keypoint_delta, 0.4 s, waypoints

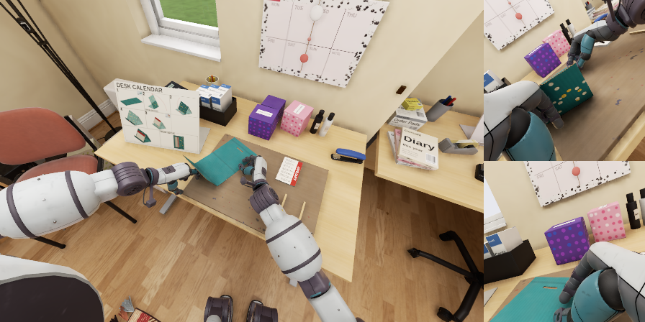R 8 685 474, -58 58 57, 59 -17 79, 1, tips 22 42 153, 24 73 155, 9 55 93. L -230 679 361, 12 99 11, -70 16 -70, 45, tips 21 -13 152, 21 -103 153, 8 -55 93. Base. Head 8 55. Camera 720, 0 81 58, 100 0 0

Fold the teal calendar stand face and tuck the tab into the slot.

R498506500498502493506500505t493493501i500500500m500500500 L511481511533502533534472534t500500500i500499500m500500500 B500500500
